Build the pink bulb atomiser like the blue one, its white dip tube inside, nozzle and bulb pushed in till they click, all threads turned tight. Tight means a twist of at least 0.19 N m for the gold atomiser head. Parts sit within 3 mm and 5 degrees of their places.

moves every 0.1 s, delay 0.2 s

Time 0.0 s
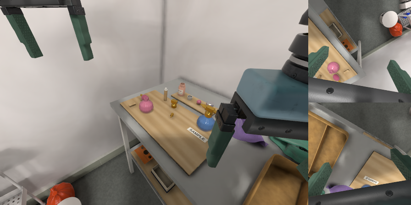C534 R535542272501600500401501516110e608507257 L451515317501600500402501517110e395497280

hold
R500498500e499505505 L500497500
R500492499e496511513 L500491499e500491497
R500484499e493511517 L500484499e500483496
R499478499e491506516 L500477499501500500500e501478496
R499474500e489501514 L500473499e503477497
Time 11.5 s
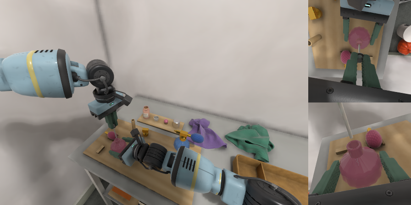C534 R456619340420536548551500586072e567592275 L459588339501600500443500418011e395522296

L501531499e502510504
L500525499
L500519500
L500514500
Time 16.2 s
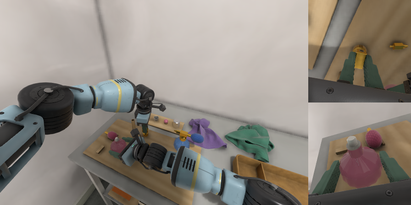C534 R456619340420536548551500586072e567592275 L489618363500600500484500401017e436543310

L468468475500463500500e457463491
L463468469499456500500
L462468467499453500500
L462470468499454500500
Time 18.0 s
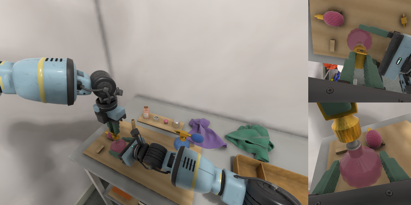C534 R456619340420536548551500586072e567592275 L459596339500600500587500452017e398520297

hold
hold
L500503500
L500506501
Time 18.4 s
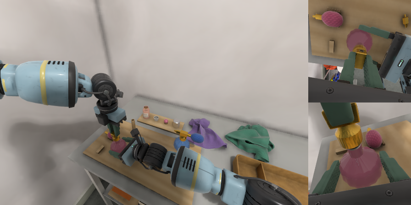C534 R456619340420536548551500586072e567592275 L459598339500600500587500452017e398521297

L500508500
L500507500
L500504500
hold
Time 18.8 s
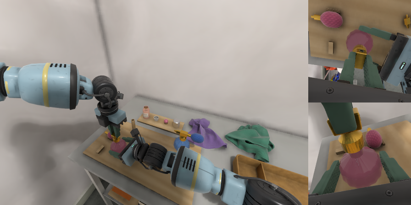C534 R456619340420536548551500586072e567592275 L459600339500600500587500452017e398522298

L500500500
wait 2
L500501500
L500501500500504500500
L500502500500524500500
L500502500500545500500
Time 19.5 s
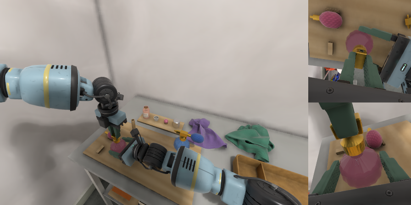C534 R456619340420536548551500586072e567592275 L459601339500600500587500452017e398523298

L500502500500555500500e497505500
L500502500500557500500
L500502500499558500500
L500502500499559500500e497506500
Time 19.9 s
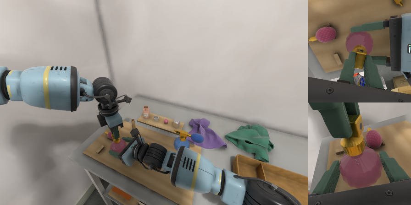C534 R456619340420536548551500586072e567592275 L459601339500600500548500412017e398525298

L500502500500558500500
L500502500500558500500
L500502500499558500500e499506501
L500502500499558500500
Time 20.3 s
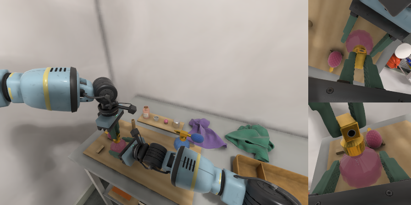C534 R456619340420536548551500586072e567592275 L459601339500600500465500407017e397528299

L500502500499558500500e500504501
L500502500499558500500
L500502500499558500500
L500502500499558500500e501505501
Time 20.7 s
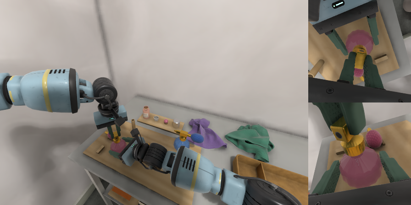C534 R456619340420536548551500586072e567592275 L459601340500600500406500466017e396530299

L500502500499558500500
L501502500499554500500
L500502500499533500500
L500502500499513500500
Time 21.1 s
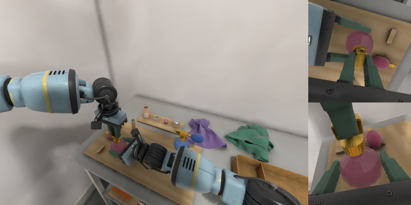C534 R456619340420536548551500586072e567592275 L459601340500600500414500550017e395532299

hold
hold
L500500500500500500500
hold
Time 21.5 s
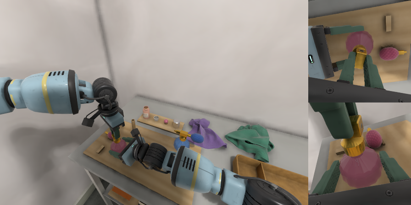C534 R456619340420536548551500586072e567592275 L459601340500600500432500574017e395533299

hold
hold
L500500500500500500525
hold
hold
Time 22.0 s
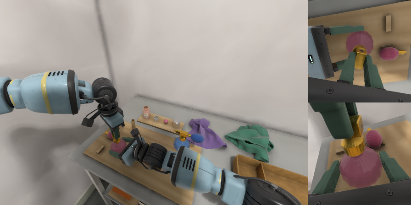C534 R456619340420536548551500586072e567592275 L459601340500600501432500574017e395533299

hold
L500500500500498500500
L500501500500481501500
L501501500500458501500
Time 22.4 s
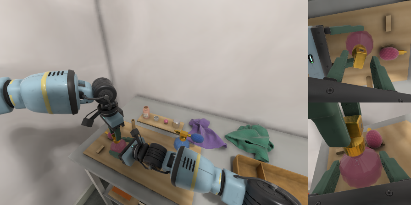C534 R456619340420536548551500586072e567592275 L459601340500600501432500574042e395533299

L501501500500446500500e502496501
L500501500500444500500
L500500500500444500500
L500500499500443500500e501496500
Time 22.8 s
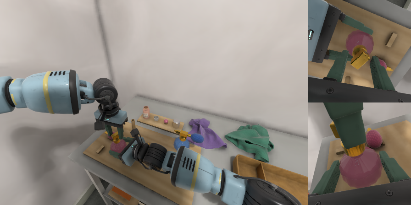C534 R456619340420536548551500586072e567592275 L459602340500600500402500520042e395532299

L500500500501443500500
L500500500501443500500e502494499
L500501500500443500500
L500499500501444500500
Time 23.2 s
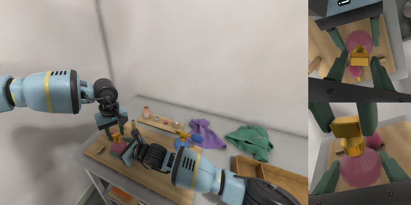C534 R456620341420536548551500586072e567592275 L459603340500600500421500439042e396531299

L500500500501443500500e503494500
L500500500500443500500
L500499500500443500500
L499499500501444500500e501494499
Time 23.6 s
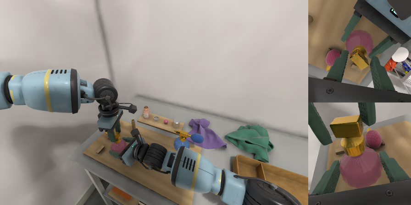C534 R456619340420536548551500586072e567591275 L459602339500600500495500400042e397529299

L500501500501444500500
L500500500500443500500
L500500500500443500500e504493500
L500500500501443500500
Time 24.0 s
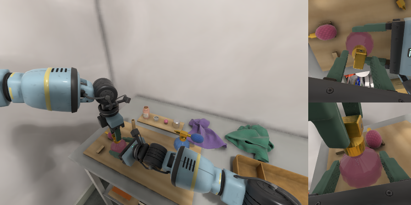C534 R456619340420536548551500586072e567592275 L459602340500600500572500430042e397527299

L500500499501443501500
L500500500500443500500e505492500
L500500500500444500500
L499499500500445500500
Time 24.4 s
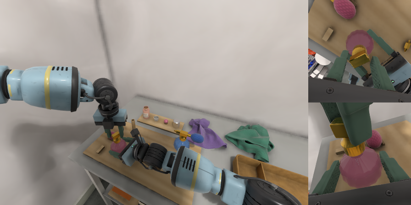C534 R456619340420536548551500586072e567592275 L459602339500600500600500509042e398524298

L500500500500463500500
L500500500500485500500
L500500500
hold
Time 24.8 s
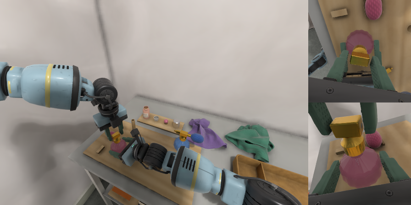C534 R456619340420536548551500586072e567592275 L459602339500600500574500567042e400521298

L500500500500500500481
hold
hold
hold
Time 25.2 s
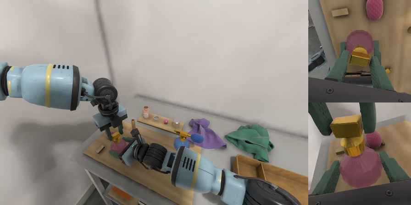C534 R456619340420536548551500586072e567592275 L459602339500600500573500568033e400521298

L500500500500502500500
L500500500500520500500
L500500500500542500500e498503500
L500500500500554500500
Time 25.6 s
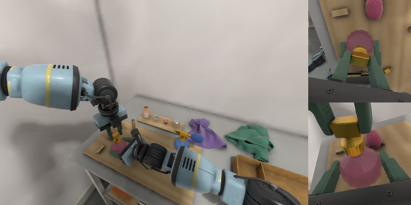C534 R456619340420536548551500586072e567592275 L459602339500600500576500565032e400521298

L500500500500556500500
L500500500500556500500
L500500500500557500500e497505500
L500500500499557500500
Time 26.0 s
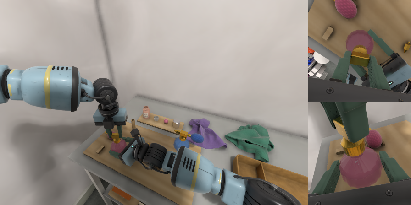C534 R456619340420536548551500586072e567592275 L459602339500600500600500491032e398524298

L500500500499557500500
L500500500499557500500e498504500
L500500500499557500500
L500500500499557500500
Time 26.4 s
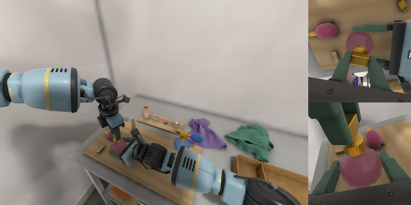C534 R456619340420536548551500586072e567592275 L459602340500600500558500419032e397527299

L500500500499556500500e500504501
L500500500499556500500
L500500500500557501500
L500500500500557501500e500504501
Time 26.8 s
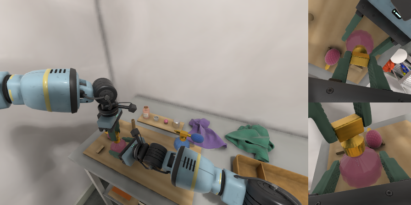C534 R456619340420536548551500586072e567592275 L459602340500600500477500403032e396528299

L500500500499557500500
L500500500499557501500
L500500500499556501500e500502501
L500500500499556500500
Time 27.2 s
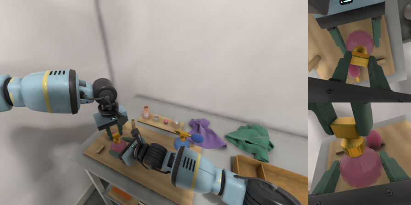C534 R456619340420536548551500586072e567592275 L459602340500600501411500454032e396531299

L500500500499557500500
L500500499500557501500e499502500
L500500500500555501500
L500500500499538501500
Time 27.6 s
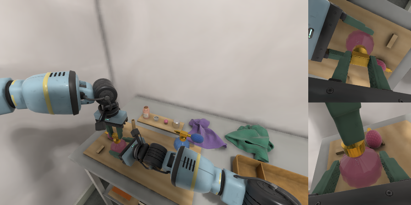C534 R456619340420536548551500586072e567592275 L459602340500600500407500537032e395533299

L500500500499515500500
L500500500500503500500
hold
L500500500500500500510
